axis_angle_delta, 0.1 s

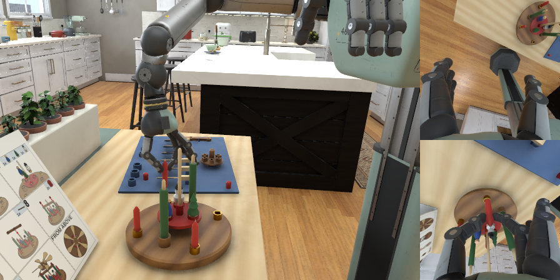R 569 -116 133, -11 20 -97, -97 -25 5, 7, tips 0 -14 144, 23 87 141, 0 11 146, -23 78 145. L 418 301 478, 0 0 -100, 0 -100 0, 126, tips 0 76 145, 23 -74 147, 0 -74 147, -23 -74 147. Base. Camera 683 680 493, -26 -90 -34, -96 27 3

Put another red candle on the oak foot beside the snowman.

right position: -0.1 1.8 -1.3; rotation: -0.04 0.06 1.00 2.7; gripper: 0.0; thumb: 0.0 2.3 -1.2; index: 0.0 0.2 -0.1; middle: 0.0 -3.5 -2.3; ring: 0.0 0.0 0.0
left position: 0.0 0.0 0.0; rotation: -0.07 -0.99 0.16 0.1
base: 0.0 0.0 0.0
